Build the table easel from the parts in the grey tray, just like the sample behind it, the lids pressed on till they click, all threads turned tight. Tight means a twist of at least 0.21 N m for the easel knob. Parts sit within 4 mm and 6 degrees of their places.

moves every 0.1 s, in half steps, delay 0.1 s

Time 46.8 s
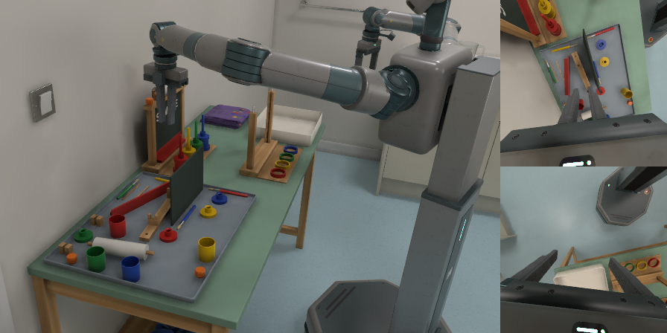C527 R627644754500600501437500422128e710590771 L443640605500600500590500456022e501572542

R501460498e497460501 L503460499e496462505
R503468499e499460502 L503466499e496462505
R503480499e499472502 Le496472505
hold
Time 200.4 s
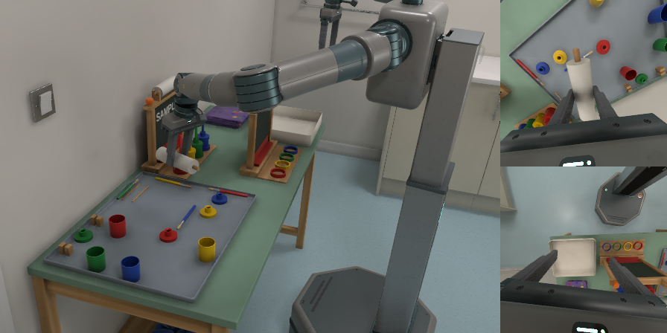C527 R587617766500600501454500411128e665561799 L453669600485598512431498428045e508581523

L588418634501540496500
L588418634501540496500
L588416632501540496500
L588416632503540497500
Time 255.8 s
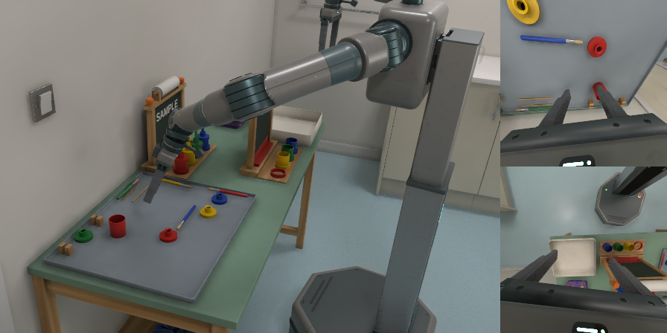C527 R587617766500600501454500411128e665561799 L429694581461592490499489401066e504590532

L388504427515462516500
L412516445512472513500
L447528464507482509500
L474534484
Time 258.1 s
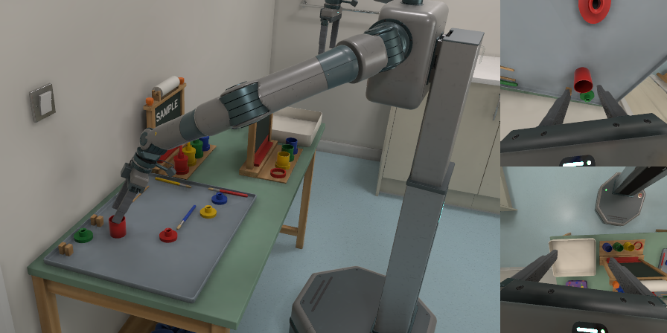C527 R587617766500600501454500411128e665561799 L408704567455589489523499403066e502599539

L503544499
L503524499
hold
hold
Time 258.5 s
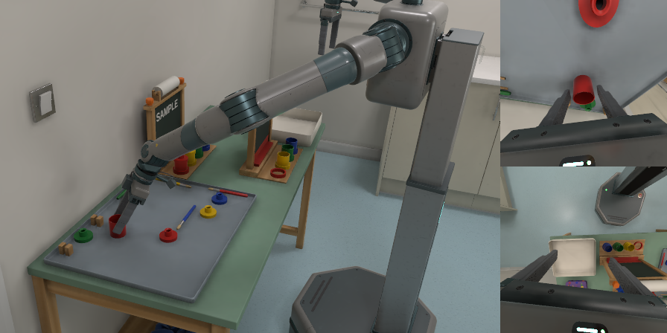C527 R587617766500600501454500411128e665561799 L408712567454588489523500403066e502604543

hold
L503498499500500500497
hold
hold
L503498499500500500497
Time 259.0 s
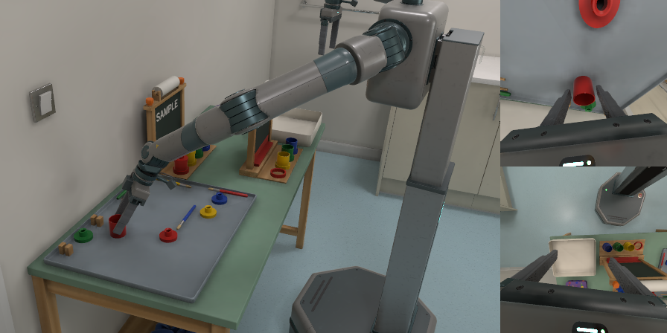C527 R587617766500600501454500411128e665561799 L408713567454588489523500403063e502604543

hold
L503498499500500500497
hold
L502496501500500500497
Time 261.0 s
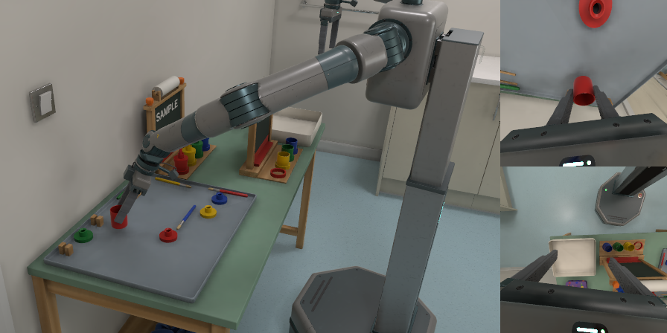C527 R587617766500600501454500411128e665561799 L411703569454588490520499402048e502598538

L613484592497542486500e507476475
L628494604495550485500e504480484
L636496611497554486500
L640498613497556486500
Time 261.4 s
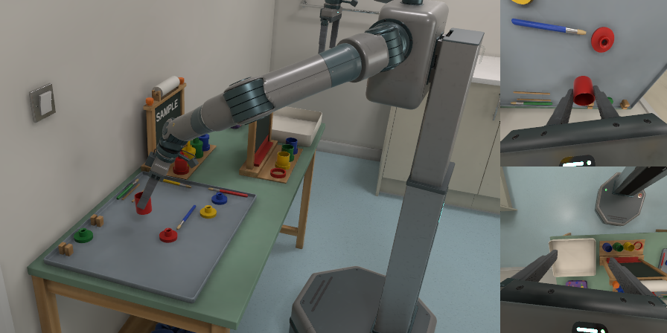C527 R587617766500600501454500411128e665561799 L428700585460591498495496400048e504593532

L642498613498554487500
L642498613500554487500e494500511
L644498614502556490500e489500519
L642498613502556490500
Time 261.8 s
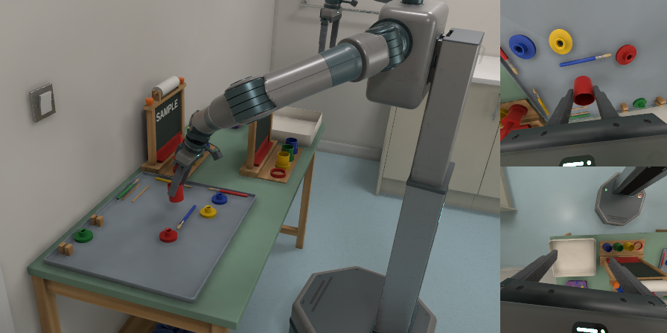C527 R587617766500600501454500411128e665561799 L452699604467594509464497407048e505592531

L642498613503556492500
L640498613505556493500
L643498611506556496500e481520546
L641496611506556496500e478520556
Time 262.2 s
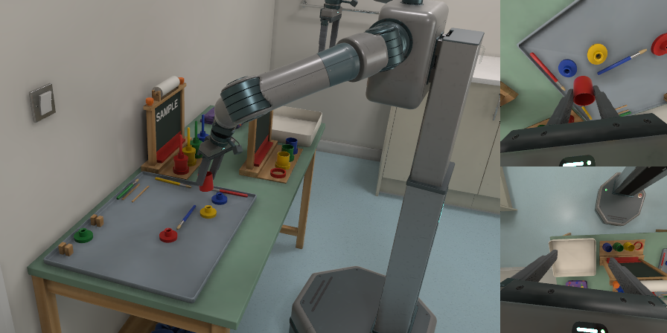C527 R587617766500600500454500411128e665561799 L475699624476595520436500423048e502594535

L641494611507556498500e477524564
L638494612509556499500e478530571
L641496611511556500500e480534578
L641496611512554502500e481536587
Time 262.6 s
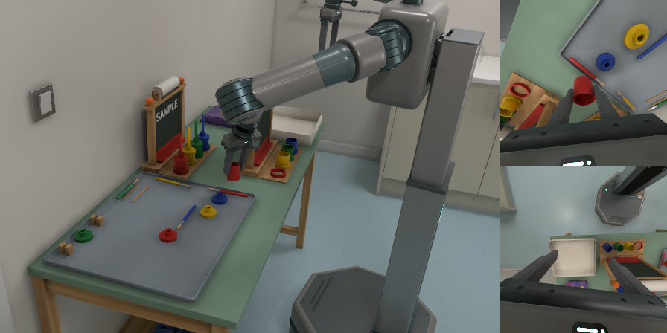C527 R587617766500600500454500411128e665561799 L498699643485594530414503448048e499598545

L641494611512554502500
L639494610513554505500
L634494606513552505500
L626496597515548505500e497542601
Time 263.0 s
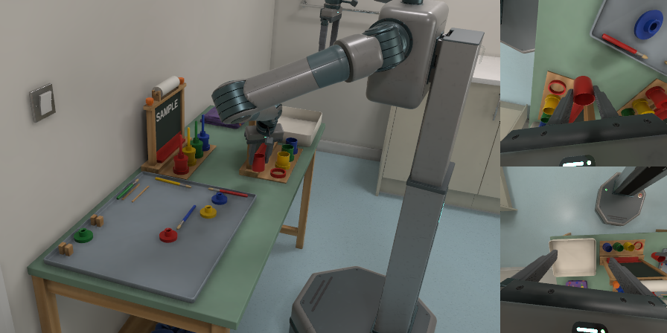C527 R587617766500600500454500411128e665561799 L521698663494592540402503478048e495605561

L605506581513540505500
L580520561511530504500
L547534534508518503500
L522540515
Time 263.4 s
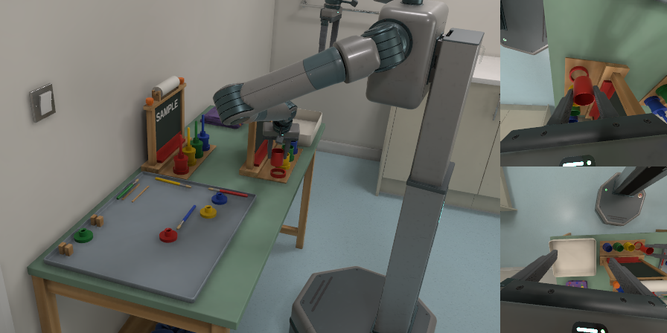C527 R587617766500600500454500411128e665561799 L538700677501589546400501501048e495612576

L506532502
L503522497
L501510498500500500500
L501506496
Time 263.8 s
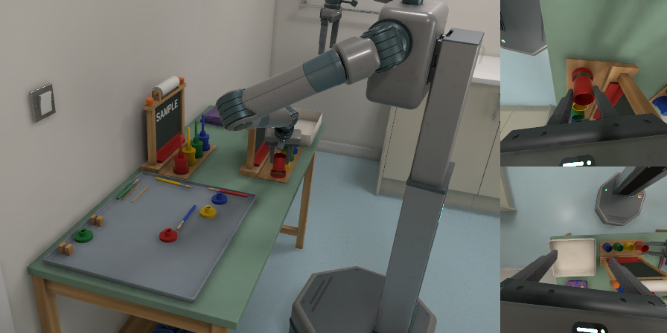C527 R587617766500600500454500411128e665561799 L539705678502588547400500503048e497617578

hold
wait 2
L501498498
hold
L501498498
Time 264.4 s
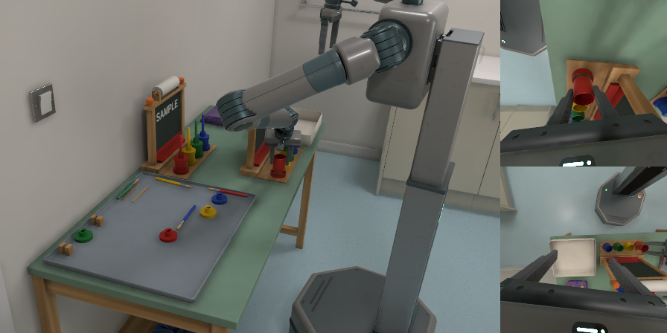C527 R587617766500600500454500411128e665561799 L540706678502588547400500503048e497617578

L499498497
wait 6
L501506496
L501512496
L502520494
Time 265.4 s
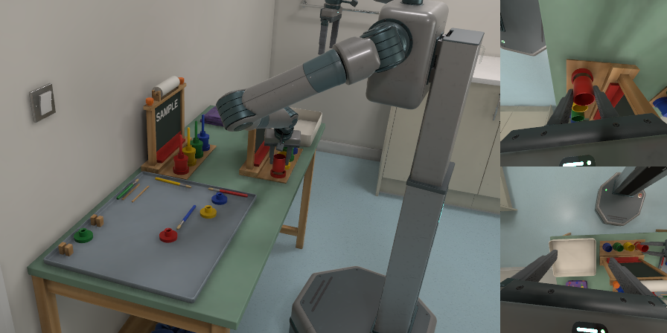C527 R587617766500600500454500411128e665561799 L539707678502588547400500503048e497617578

L501522496
L501524496
L501522498
L501516498497500501500
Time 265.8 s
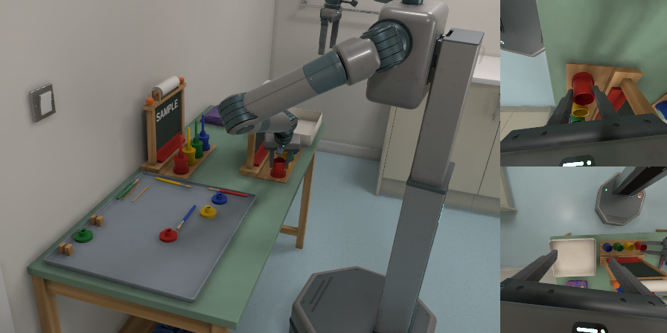C527 R587617766500600500454500411128e665561799 L539711678502588547400500503048e499619578

hold
hold
L501500496500500500500
hold
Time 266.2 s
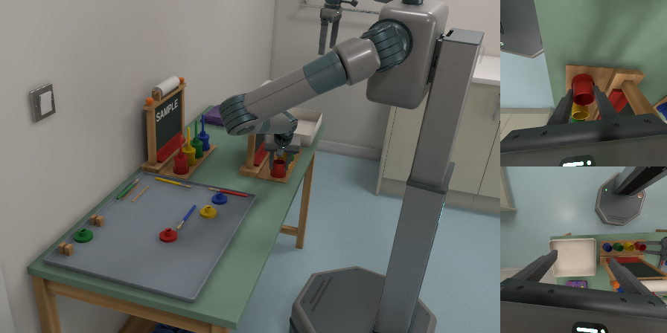C527 R587617766500600500454500411128e665561799 L539712678501589546400500503048e499620578

L501500496500500500518
hold
hold
hold
L501496498
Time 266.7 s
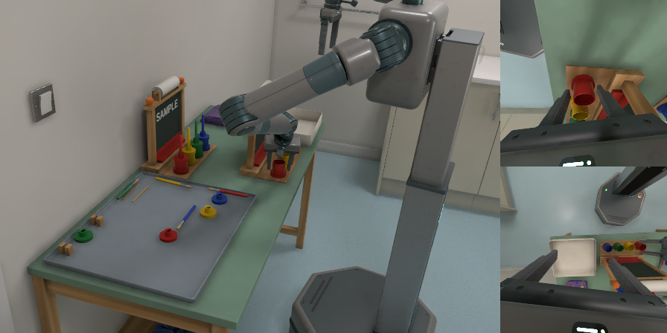C527 R587617766500600500454500411128e665561799 L539712678501589546400500503066e499621578

L501482498e492484505
L499466497
L493442491499496497500
L480430480496488494500
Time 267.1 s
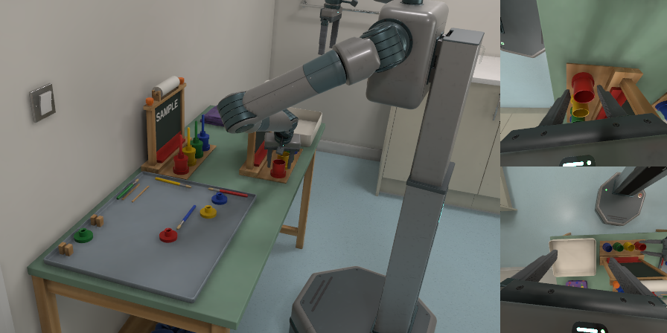C527 R587617766500600500454500411128e665561799 L539709677501589546400500503066e498619579

L456440456490472488500
L431462432482456481473e481442446
L406482406475440476500e487442431
L388490391472430473500e491440424
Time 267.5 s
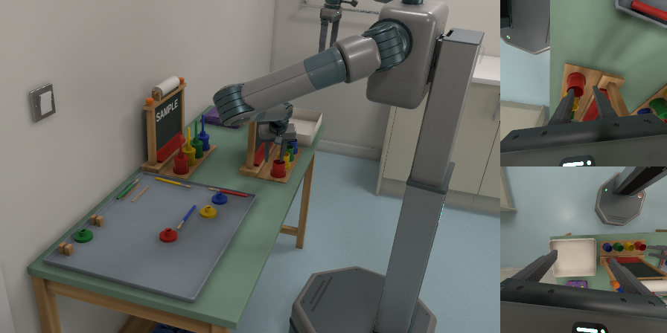C527 R587617766500600500454500411128e665561799 L531700670501592540401507485039e495611573

L381496382469422474500e497446420
L377496381468418478500e501452428
L377496381468418482500e504456437
L378496379467418486500
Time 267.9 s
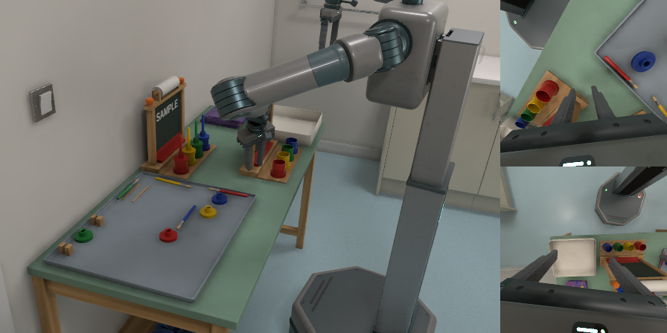C527 R587617766500600500454500411128e665561799 L511699650501597524420515442039e495601559

L383496383470420489500
L391498390470424494500
L409506410475436497500
L429514432481450499500e500494494
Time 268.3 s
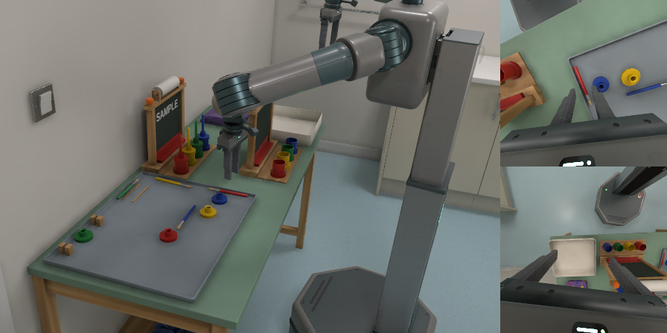C527 R587617766500600500454500411128e665561799 L492699631500600507456506410039e496596550

L458528457489470500500
L480534478
L495526492497496501500
hold
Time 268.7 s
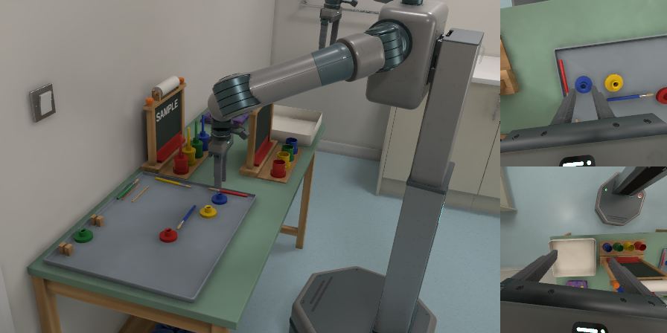C527 R587617766500600500454500411128e665561799 L485704624500600500473500404039e497596549

hold
L503500499
hold
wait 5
L502510501
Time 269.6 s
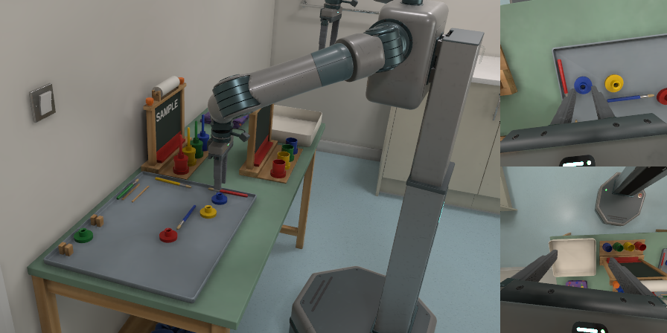C527 R587617766500600500454500411128e665561799 L485705623500600500473500404039e497597550

L502524501
L500546500
L500558500
L500558500502500501500
